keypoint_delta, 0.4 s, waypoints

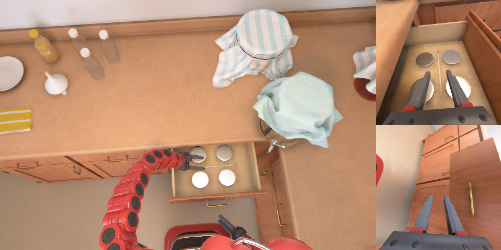R 161 1549 44, -62 46 63, -4 -83 56, 28. L 65 1425 304, 76 65 6, 7 0 -100, 41. Camera 2251, 0 94 33, 100 0 0

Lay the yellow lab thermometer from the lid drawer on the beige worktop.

R500514500 L500513500
